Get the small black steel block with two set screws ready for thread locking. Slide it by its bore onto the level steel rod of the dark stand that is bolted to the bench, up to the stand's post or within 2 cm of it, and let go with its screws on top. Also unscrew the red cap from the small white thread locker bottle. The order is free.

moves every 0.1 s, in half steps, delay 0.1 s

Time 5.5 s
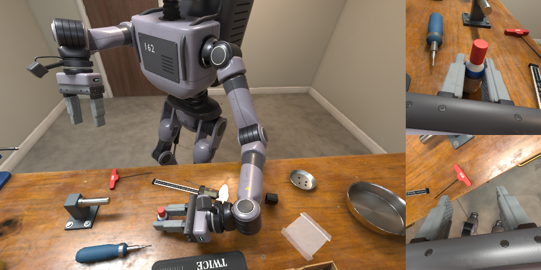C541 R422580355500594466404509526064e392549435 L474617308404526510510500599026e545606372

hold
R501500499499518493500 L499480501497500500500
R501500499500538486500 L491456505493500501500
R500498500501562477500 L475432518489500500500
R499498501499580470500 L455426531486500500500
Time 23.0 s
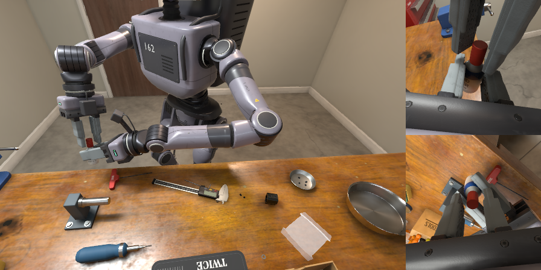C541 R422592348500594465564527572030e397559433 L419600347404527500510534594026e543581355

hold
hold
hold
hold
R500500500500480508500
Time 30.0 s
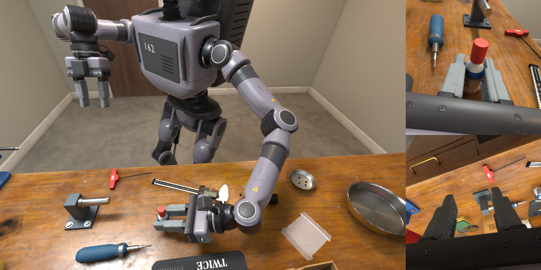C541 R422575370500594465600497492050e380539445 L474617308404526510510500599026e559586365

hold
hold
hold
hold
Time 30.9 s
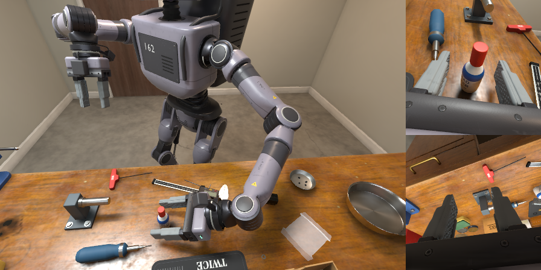C541 R422575370500594465600497492050e380539445 L474616308407536509510500600065e560583364

L509482497497500462490
L507484499498500460489
L506482500497500462500
L503484500497500462500
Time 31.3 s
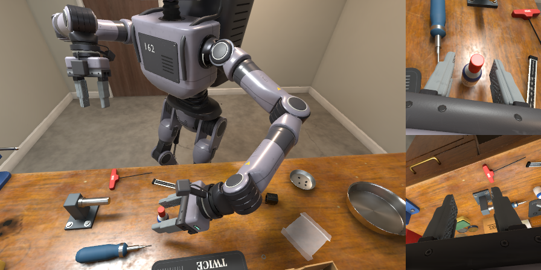C541 R422575370500594465600497492050e380539445 L476613308421560508510500599051e562574362

L500484500497500462500
L496486501497500462500
L494488500497500467500
L496490498498498474500
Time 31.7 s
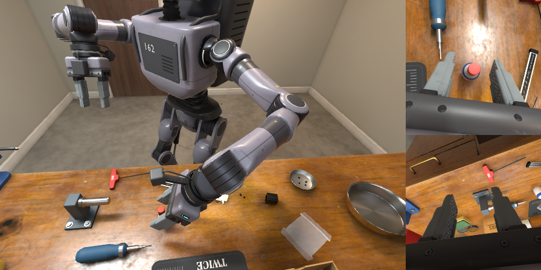C541 R422575370500594465600497492050e380539445 L475610308440580506510500599051e558570358

L499494499499498484500
L499498501500500494500
hold
L500500500500500500460
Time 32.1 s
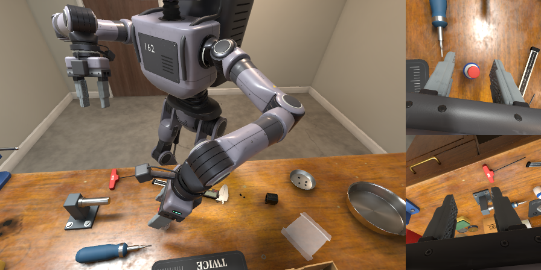C541 R422575370500594465600497492050e380539445 L475608308448585505510500600051e554570356

L500500500500500500460
L500500500500500500460
hold
L500500500500500500460
L500500500500500500485
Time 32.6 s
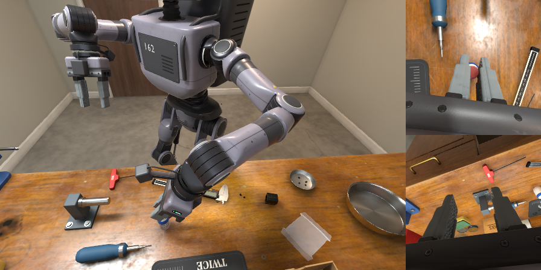C541 R422575370500594465600497492050e380539445 L475608308448585505510500600015e554570356

hold
hold
hold
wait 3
L500484500
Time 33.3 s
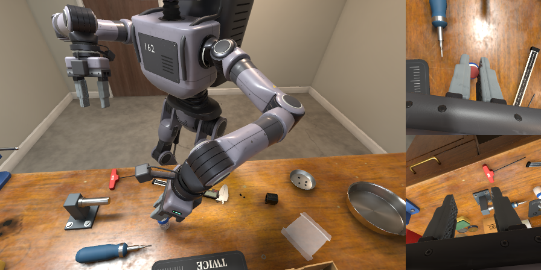C541 R422575370500594465600497492050e380539445 L475608308448585505510500600015e554570356

L503466500
L514458500
L533464499
L557496496501502501500
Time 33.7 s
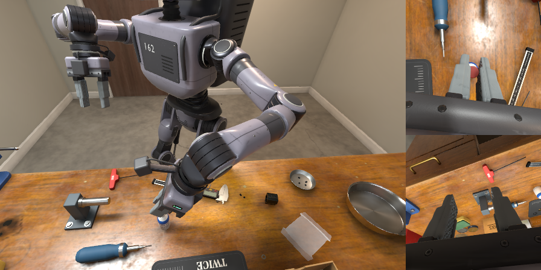C541 R422575370500594465600497492050e380539445 L476603307448585505509500600015e555568356

L568532493
L550568494
L520586498
L503580500499500499500
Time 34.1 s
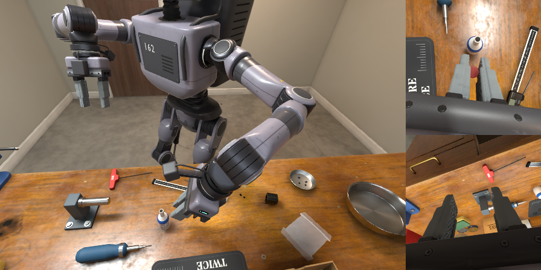C541 R422575370500594465600497492050e380539445 L488608306447585506510500599015e562567359

L500560500
L500538500
L500524500
hold
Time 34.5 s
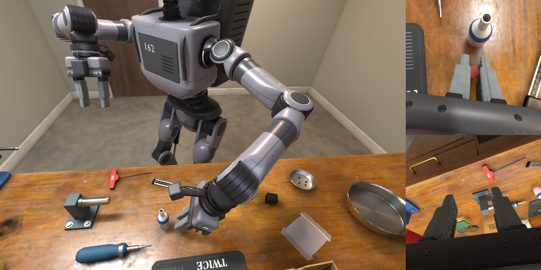C541 R422575370500594465600497492050e380539445 L488621307447585506510500599015e562570360

L500504500
hold
hold
L500502500500500500531
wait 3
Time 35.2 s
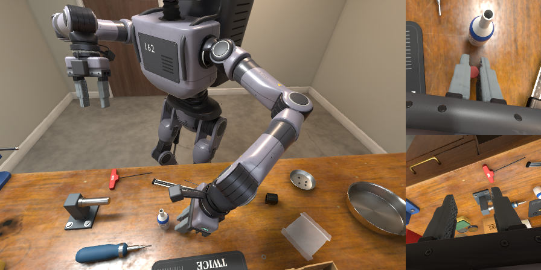C541 R422575370500594465600497492050e380539445 L488622306447585505510501599015e562570360

hold
hold
L501490499
L503472500
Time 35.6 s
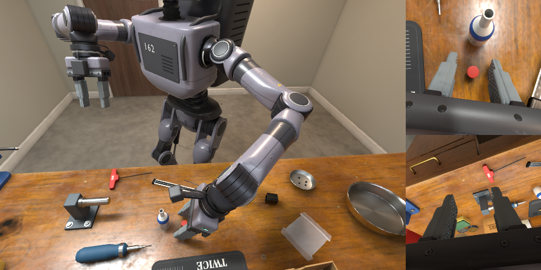C541 R422575370500594465600497492050e380539445 L488623306447585505510500599046e562570360

L508446500
L517420500
L537414507501500499509
L566428512501502499500
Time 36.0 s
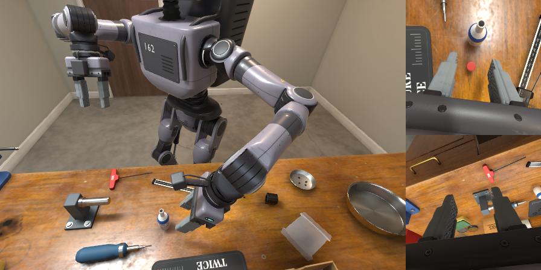C541 R422575370500594465600497492050e380539445 L491610306447585505510501599046e563567361

L589450518500504497518
L600468521
L604476523500504497507
L607480523
